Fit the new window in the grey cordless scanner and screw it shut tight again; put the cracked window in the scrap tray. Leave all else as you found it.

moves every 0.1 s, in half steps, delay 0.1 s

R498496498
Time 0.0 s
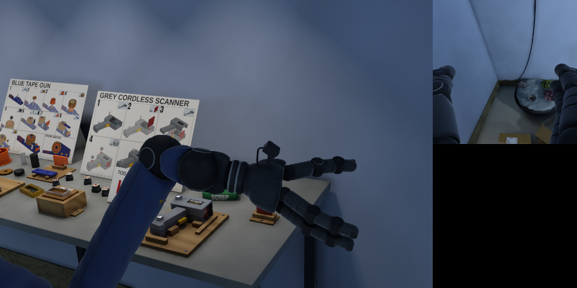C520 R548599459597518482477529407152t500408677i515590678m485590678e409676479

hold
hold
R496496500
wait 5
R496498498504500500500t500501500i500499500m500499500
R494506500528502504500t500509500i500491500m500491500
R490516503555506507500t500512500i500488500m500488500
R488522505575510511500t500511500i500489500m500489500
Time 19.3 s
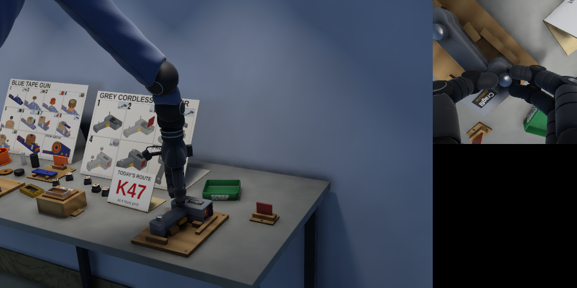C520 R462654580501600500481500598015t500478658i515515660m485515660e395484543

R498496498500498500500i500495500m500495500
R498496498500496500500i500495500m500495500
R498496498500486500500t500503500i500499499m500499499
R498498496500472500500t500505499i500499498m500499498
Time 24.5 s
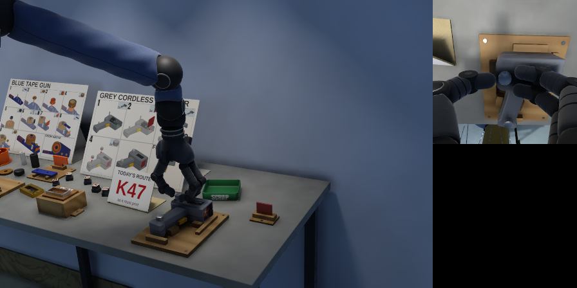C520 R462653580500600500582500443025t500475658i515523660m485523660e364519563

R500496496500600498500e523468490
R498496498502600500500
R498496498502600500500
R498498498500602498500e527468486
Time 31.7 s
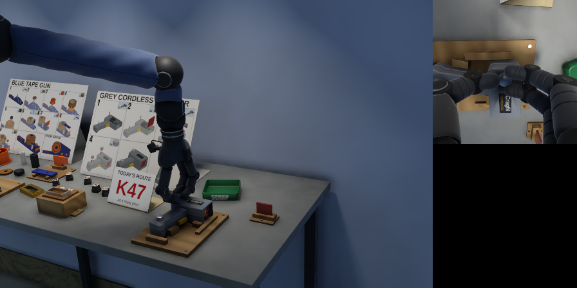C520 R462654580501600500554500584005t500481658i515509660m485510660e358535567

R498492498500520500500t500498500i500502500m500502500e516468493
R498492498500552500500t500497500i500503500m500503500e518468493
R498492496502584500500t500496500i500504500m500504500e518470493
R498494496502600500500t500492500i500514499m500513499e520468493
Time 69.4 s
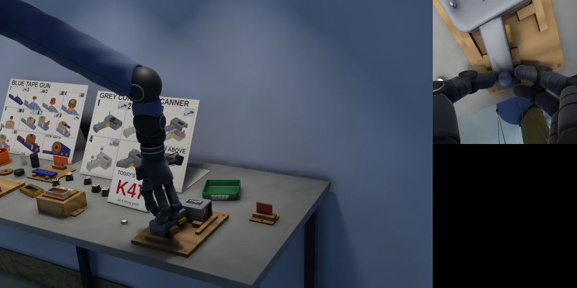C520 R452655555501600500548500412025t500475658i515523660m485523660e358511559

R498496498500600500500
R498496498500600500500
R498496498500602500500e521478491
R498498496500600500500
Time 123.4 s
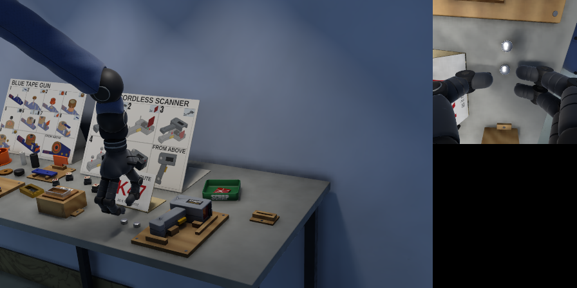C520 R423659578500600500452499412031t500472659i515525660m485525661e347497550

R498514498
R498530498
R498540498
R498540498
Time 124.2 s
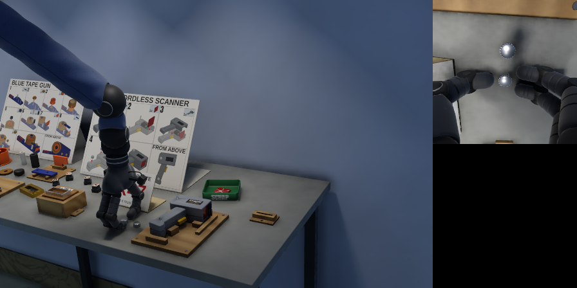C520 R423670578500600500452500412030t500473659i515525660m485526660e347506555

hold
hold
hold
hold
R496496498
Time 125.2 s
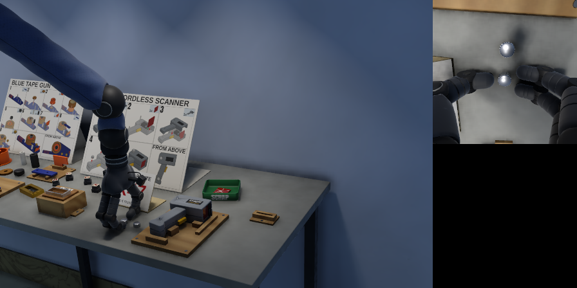C520 R423670578500600500452500412030t500473659i515525660m485526660e346508555

R498498498t500504500m500495500
Rt500503500i500495500m500495500
Rt500503500i500496500m500495500
Rt500503500i500496500m500495500
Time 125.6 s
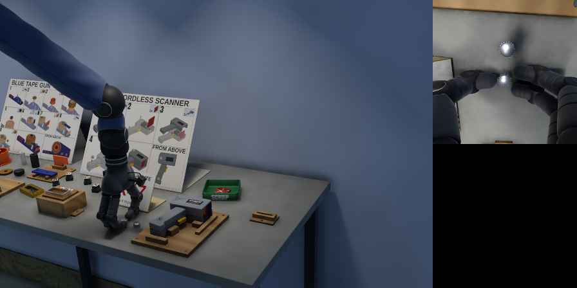C520 R423670578500600500452500412019t500477659i515519660m485520660e346508555

Rt500504500i500495500m500495500
Rt500504500m500495500
Rt500504500i500495500m500495500
Rt500504500i500495500m500495500
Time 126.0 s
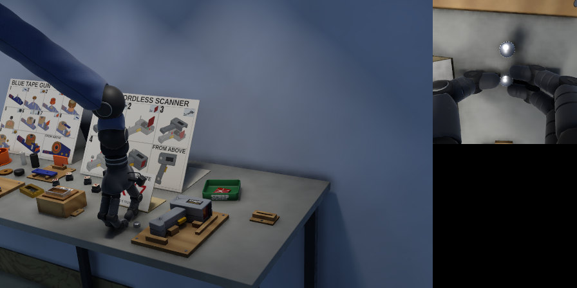C520 R423670578500600500452500412010t500482659i515514660m485514660e346508555

Rt500499500i500500501m500499500
R500494498t500501498i500500499m500499498
R500480498t500503497i500498498m500497498
R500458498t500506497i500497498m500496498
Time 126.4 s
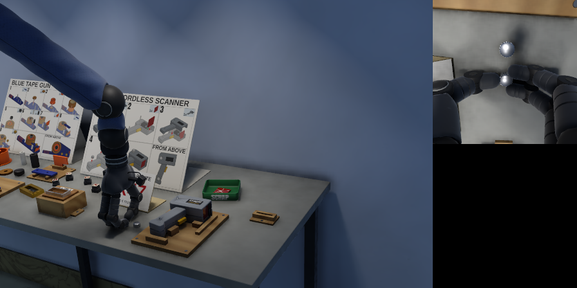C520 R423670578500600500452500412009t500482658i515513660m485513660e346508555

R498428498t500505498i500497498
R500406498500494500500t500505498i500496498m500496498e492446468
R512406497500468500500m500495498e498450472
R528418500500438500500e505472484
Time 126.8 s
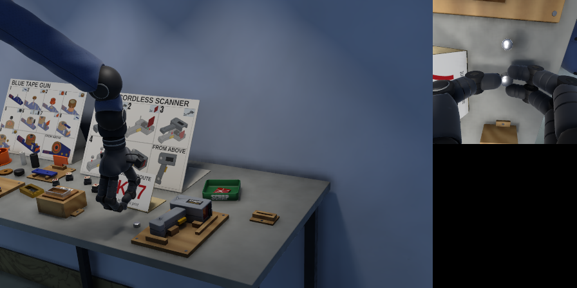C520 R423654578500600500456500410006t500484658i515513659m485512660e343499550

R538446502500418500500e512498501
R542470501500408500500e519516515
R544486501500404500500e524528525
R544494501500404500500e524534527
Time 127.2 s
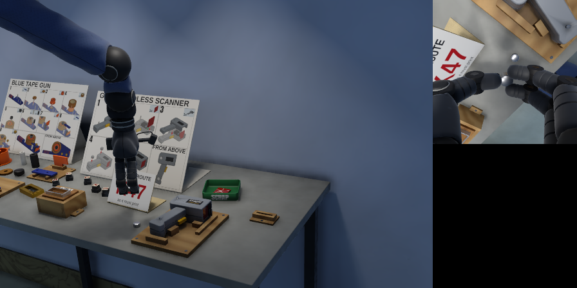C520 R431644578500600500516501401006t500484658i515513659m485512660e344495548

R542496499500404500500e524538527
R542496497500404500500e524538527
R542496499502404500500e526538526
R544498499502404500500e528538526
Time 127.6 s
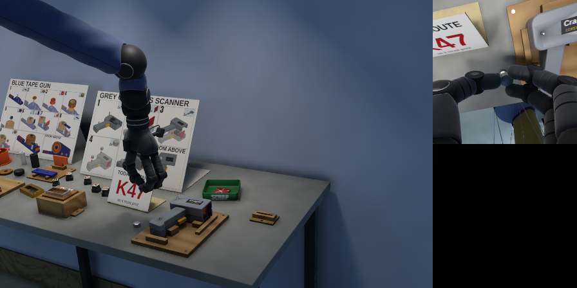C520 R441644579499600500576500435006t500484658i515513659m485512660e348502553

R542498499502404500500e530540526
R542498501502404500500e530540524
R544496499502404500500e532540524
R544496499500404500500e533540522
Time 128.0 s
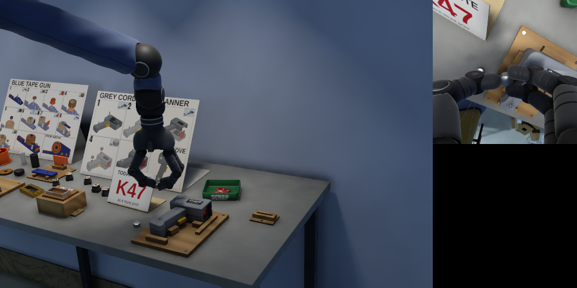C520 R450644579499600500600501500006t500484658i515513659m485512660e353509557

R542496499500404500500e533540522
R542498499502404500500e533542522
R540502499502410500500e533540520
R530512498500428500500e531540518
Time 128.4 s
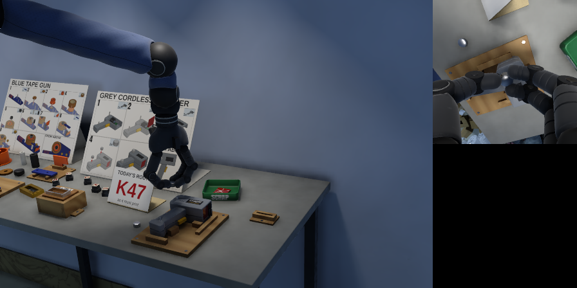C520 R459644580499600500576501565006t500484658i515513659m485512660e359517561

R522514499500450500500
R508508499502476500500
R500500498
hold
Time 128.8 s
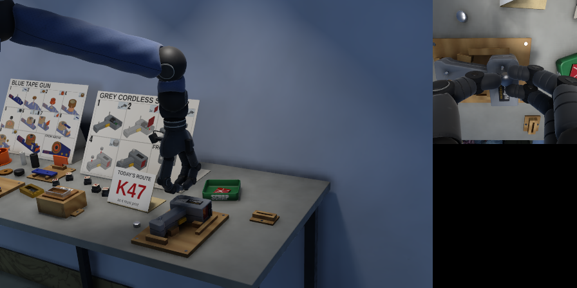C520 R463647580499600500553501585006t500484658i515513659m485512660e363522564

hold
hold
R496504496500492498500
R490512495500484498500
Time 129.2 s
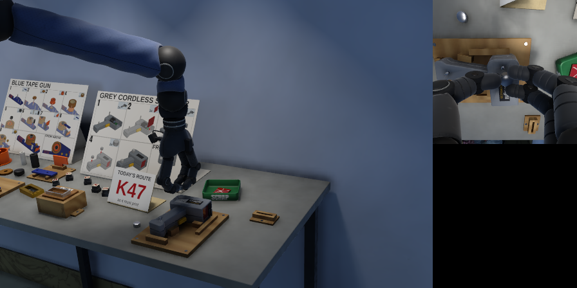C520 R463647580499600500553500585006t500484658i515513659m485511660e362522564

R486514495500482498500
R490514495500484498500
R494510494500490498500
R498506496
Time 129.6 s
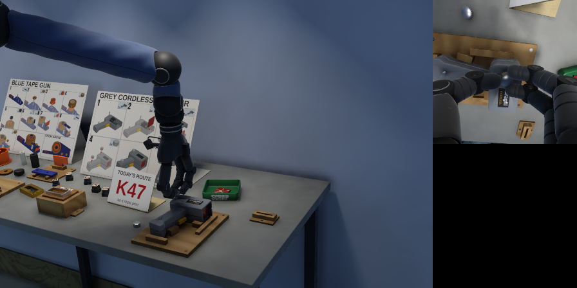C520 R461651579501600500542500591006t500484658i515513659m485511660e359526565

R498504498t500504499i500495498m500495497
R498504498
R498506498
R498506498
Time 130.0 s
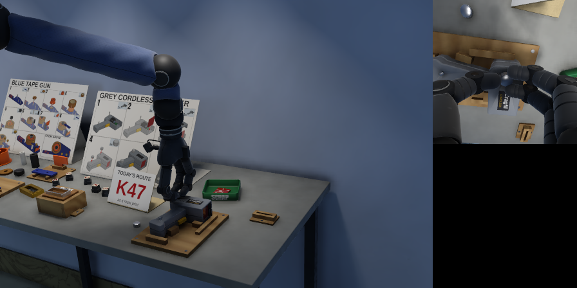C520 R461652579501600500541500591006t500483658i515512660m485511659e359528565

R498502498500498500500
hold
hold
R500498498500516500500
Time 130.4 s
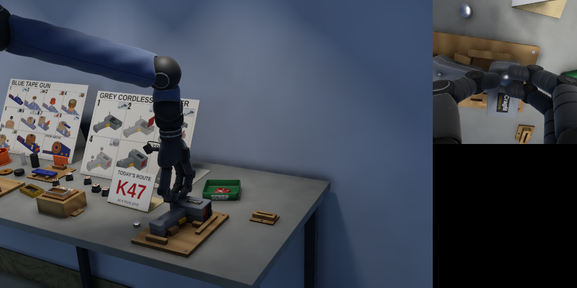C520 R461653579501600500540500592006t500483659i515512660m485511659e359529565

R500498500502536500500e516490499
R498496498502564500500
R498496498500586500500e518472493
R498496498500598500500m500497499
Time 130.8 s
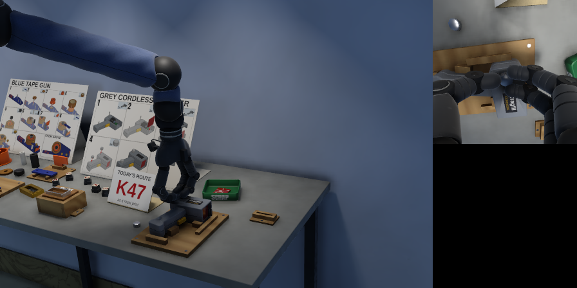C520 R461653580501600500569499573006t500483659i515512659m485511659e360526565

R498496498500600500500e522468493
R498496498500602500500
R498496498500604498500e523468490
R498496498500602498500
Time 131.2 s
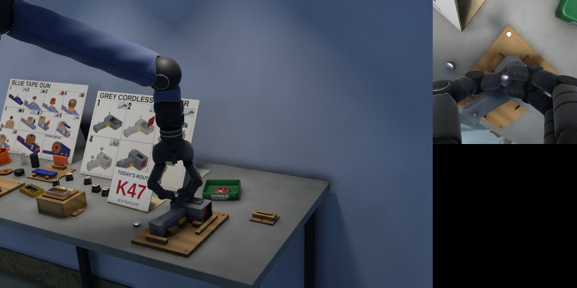C520 R461653580500600500600500507006t500483659i515512660m485511660e364518563

R498496496502602500500
R498496496502604500500e531468488
R498496496500604500500
R498496496500602500500e531470488
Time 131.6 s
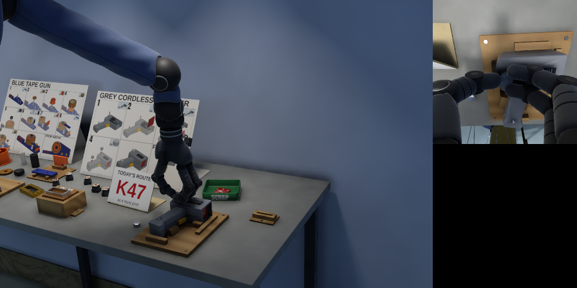C520 R461653580500600500577500436006t500483659i515512660m485511660e368510560

R498496496500602498500e533468486
R498496494500604498500
R498496494500604500500
R498496494502602500500e541470483
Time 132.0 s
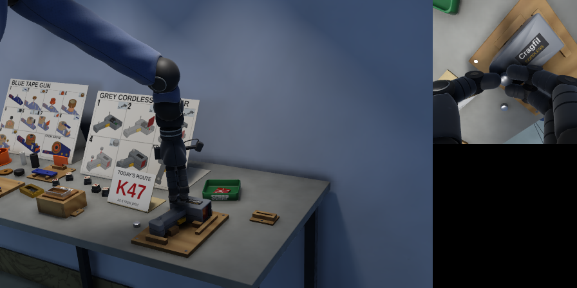C520 R461653580500600499512499401006t500483659i515511660m485511659e373502556

R498496494502604498500
R496496494500604498500e541470481
R496498496500604500500
R498496496502602500500
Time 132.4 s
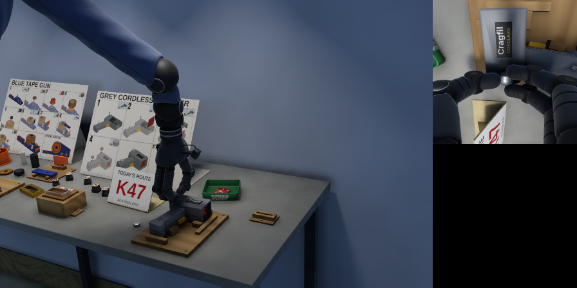C520 R461653580500600500440500420006t500482659i515511659m485510659e380494551

R498496496502604500500
R496496496500604500500e549474479
R496496496500602500500
R498496496500602500500
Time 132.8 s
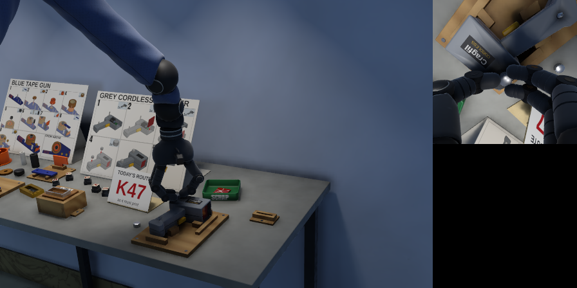C520 R461653580500600500401500483006t500482659i515511659m485510659e389487546

R498496496502604500500e553480477
R496496496502604498500
R496496496500604500500
R496496498500606500500e560486474
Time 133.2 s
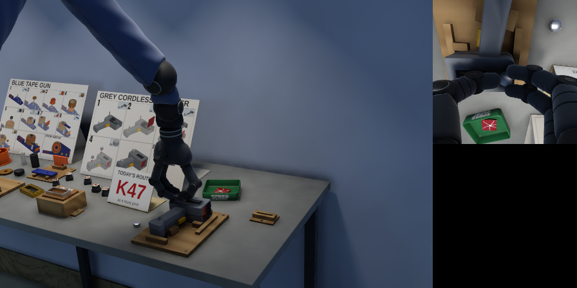C520 R461653580501600500417500556006t500483659i515511660m485511660e398481541

R498496498500608500500
R498494498502608500500
R498496498502576500500
R498496498500534500500
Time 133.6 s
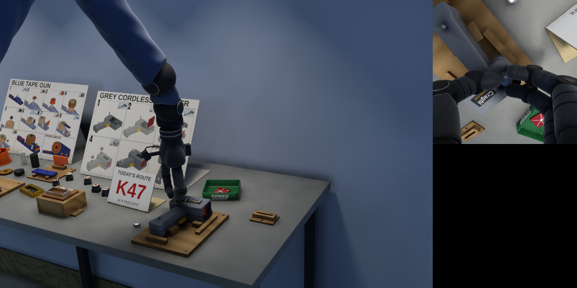C520 R461653580500600500479500598006t500483659i515511660m485511660e409476534

R498496498
hold
hold
Ri500497498m500498499
R498496498500498500500t500502499i500499499m500499500e487514517
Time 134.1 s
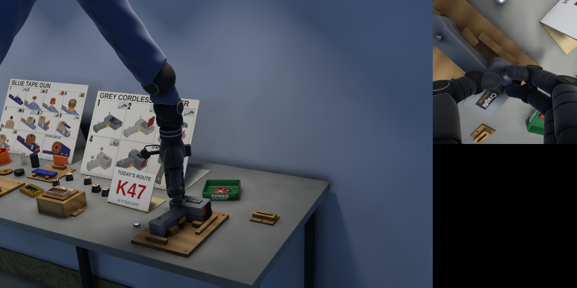C520 R461653580500600500486500599006t500483659i515511660m485511660e411475533

R498494498500492500500t500499500i500501500m500501500e473518524
R498494498500480498500t500498500i500502500m500502500e470518526
R498494498502446500500t500496500i500503500m500503500
R500494496500414500500t500496500i500504500m500504500
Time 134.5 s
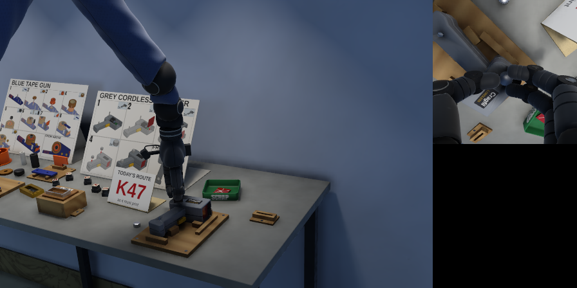C520 R461653580501600500479500598009t500481659i515513660m485512660e406477536

R500496496500400500500t500492501i500509500m500512500
R498496498500396500500t500496499i500508500
R500496498500394500500t500498499m500507500
R500496498500394500500t500501499i500503500e468536530
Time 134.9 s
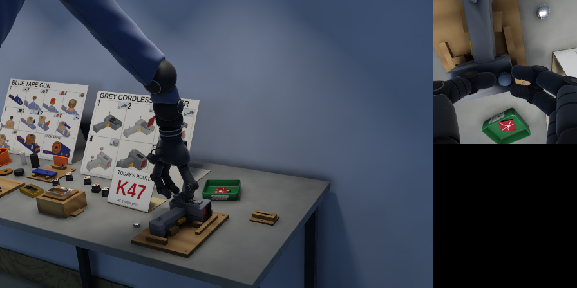C520 R461653580500600500422500563024t500474660i515520660m485521660e396481542

R500498498500396500500
R500498496500396500500
R498496498500396500500e472540530
R498496498500396500500
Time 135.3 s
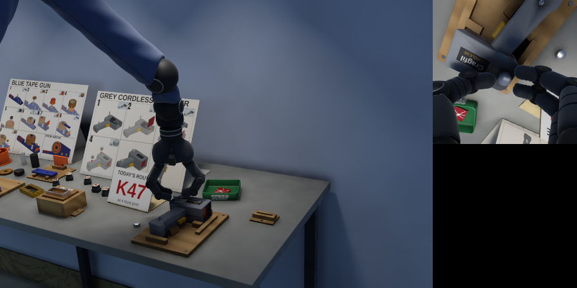C520 R461653580500600500401500490025t500475659i515523660m485523660e386488547

R500496498500394500500
R500498498500396502500e478544527
R498498498500396502500
R500498496500396500500e479542523
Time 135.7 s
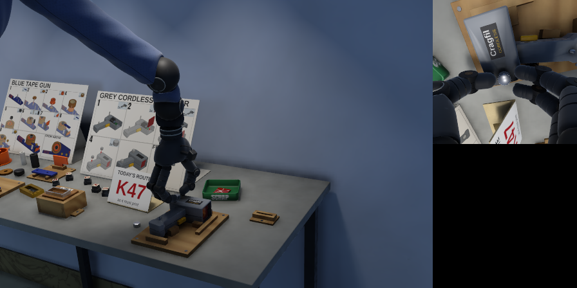C520 R461653580500600500436500423025t500475659i515523660m485523660e379496553

R498498496502396500500
R498496498502396500500
R500496498500396500500e481546521
R500498498500398500500
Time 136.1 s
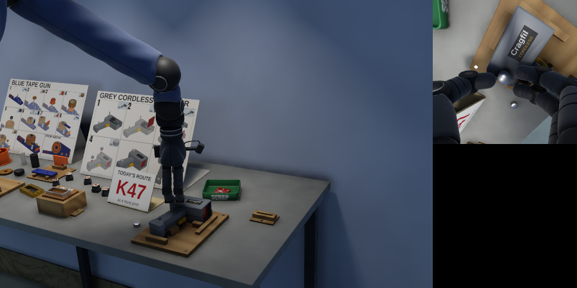C520 R461653580500600500507500400025t500475659i515523660m485523660e372504557

R500498498500400502500
R500496496500400500500e487544519
R498496498500400500500
R496496498500400500500e489540515
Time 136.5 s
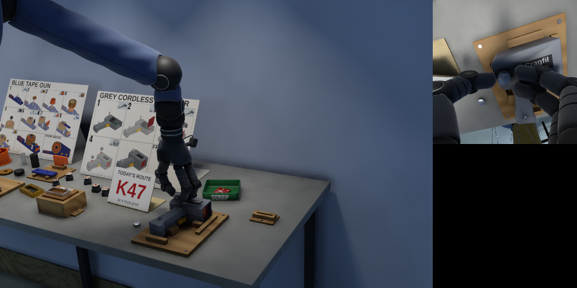C520 R461653580500600499573499432025t500475659i515523660m485523660e367512560

R500498498500402500500
R500498498500402500500
R500498496500400500500e493542514
R498496496500400502500
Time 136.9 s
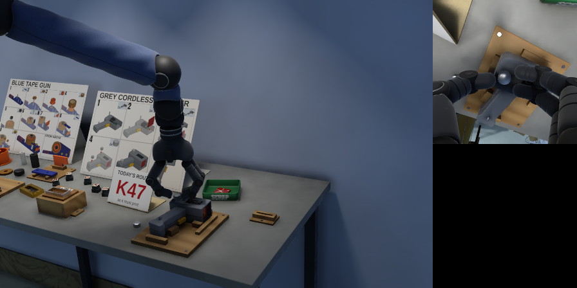C520 R461653580501600499600499498025t500475659i515523660m485523660e362520563

R498498496500400502500
R500500498500408500500e499530508
R498502498500430500500e508510503
R500498498500454500500
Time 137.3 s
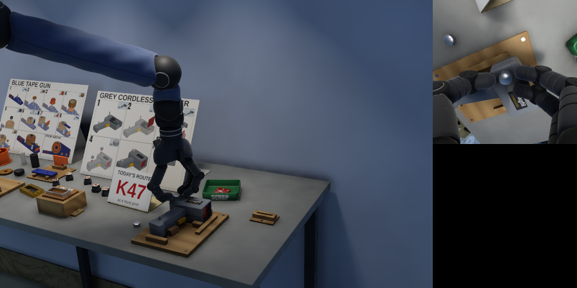C520 R461653580501600499576500565025t500475659i515523660m485523660e359527565

R500498496500478500500
hold
R498496498
hold
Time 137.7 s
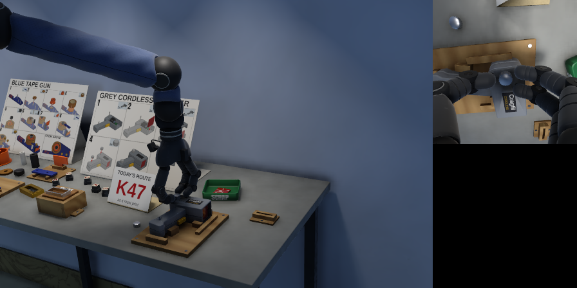C520 R461654580501600499561500579025t500475659i515523660m485523660e360527565

hold
Rt500503500i500499500m500498500
R500498500502502500500t500506500i500495500m500495500
hold
Rt500504500i500495500m500495500
Rt500498500i500495500m500495500
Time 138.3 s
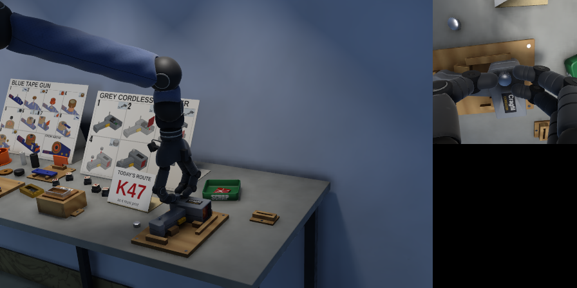C520 R461654580501600500562500579017t500480659i515519660m485520660e360527565

R500496498500502500500i500495500m500495500
Ri500495500m500495500
Ri500495500m500495500
R498496498500502500500i500495500m500495500
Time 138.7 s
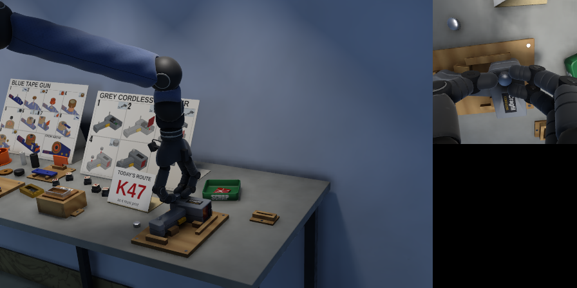C520 R461654580501600500562500578014t500478659i515514660m485514660e360527565

R498496498500504500500i500499500m500495500
R498496498502514500500i500501500m500495500
R498496498502528500500t500504499i500499499m500500499e512492499
R498496498500558500500i500498499m500500499
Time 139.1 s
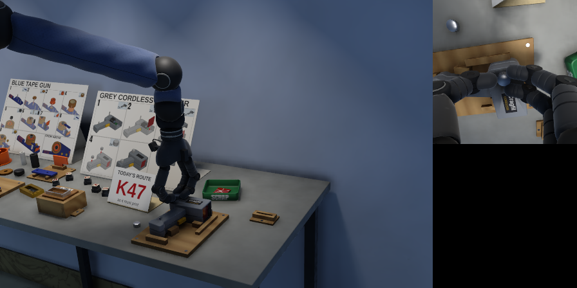C520 R461654580500600500566500575010t500478659i515511660m485509660e360527565

R498498498500586500500t500505499i500497499e518472493
R498498498500598498500t500504498m500498499
R498496498500602500500t500504498i500497499e521468491
R498496498500602500500t500504498m500497498
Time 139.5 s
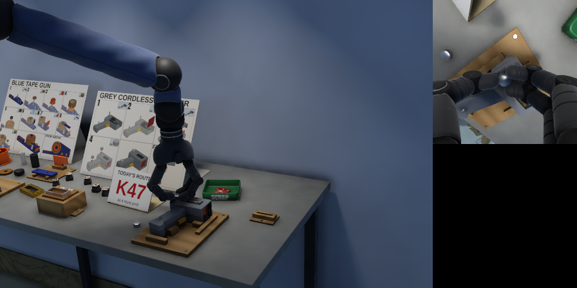C520 R461654580501600500596499529007t500480659i515511660m485510660e363521563

R498496498502602500500i500497498m500496498e523466490
R498496498500602498500t500504498
R498494498500602498500t500506498i500495498m500495498e527466488
R498496498500600498500
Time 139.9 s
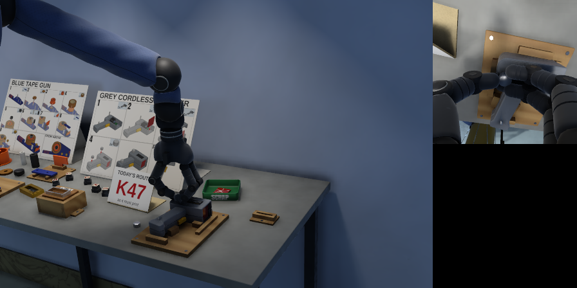C520 R461654580501600500590499456007t500481658i515510660m485510659e367513561

R498494498502602500500
R498496498502600500500e533468486
R498496498500600498500
R498494498500602498500
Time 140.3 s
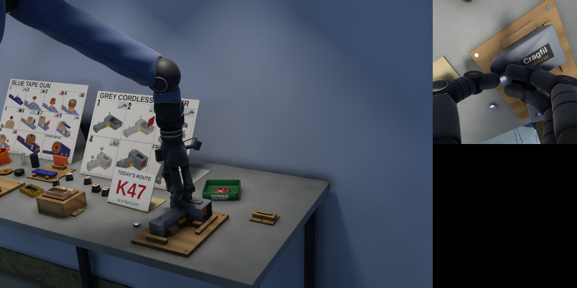C520 R461654580501600500536500407006t500482659i515510660m485509660e372505557

R498496498500602500500e539468483
R498496498502602500500
R498496498500602500500e543468481
R498494498500604500500
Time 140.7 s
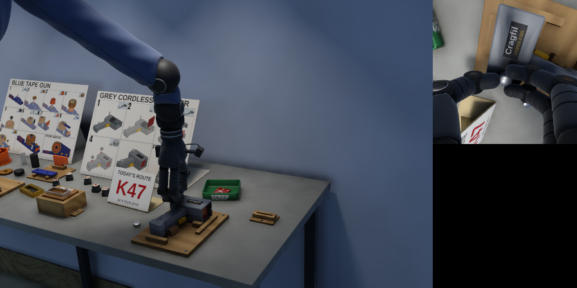C520 R461654580500600499463500407006t500482659i515510660m485509660e378497553

R498494498500606498500
R498496498500606498500e547472479
R496496498500606500500
R498494498502606500500
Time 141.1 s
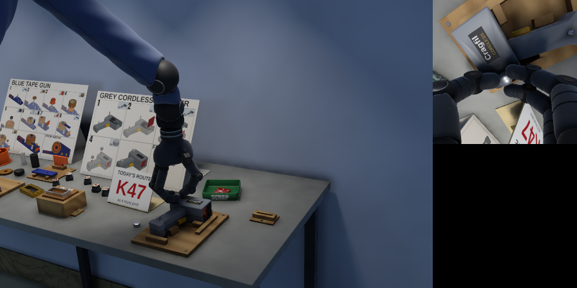C520 R461654580500600499409500459006t500482659i515510660m485509660e387489548

R498494498502608498500
R498494498500608498500e554478474
R498494498500606500500
R498494498500606500500
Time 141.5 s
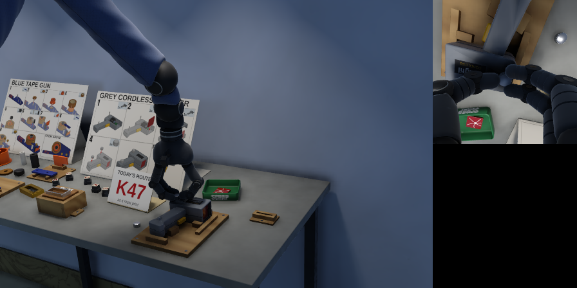C520 R461654580500600499407500536006t500481659i515510660m485509660e396482542

R498496498500604500500
R498496500500604498500
R498494500500600498500e556490474
R498494498502564500500
